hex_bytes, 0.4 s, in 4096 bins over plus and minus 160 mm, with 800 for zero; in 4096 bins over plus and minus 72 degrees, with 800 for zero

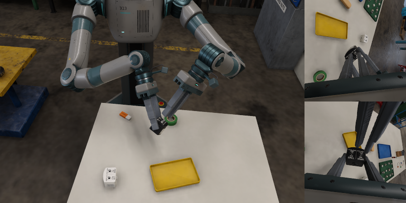R 41 725 591, 29 71 -64, -29 -57 -77, 59. L 77 670 599, -54 77 -35, -68 -64 -36, 16. Camera 888, 2 71 70, 100 -3 0

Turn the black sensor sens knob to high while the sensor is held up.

8008008008008008009D97FC7FB8F3800800800DF1
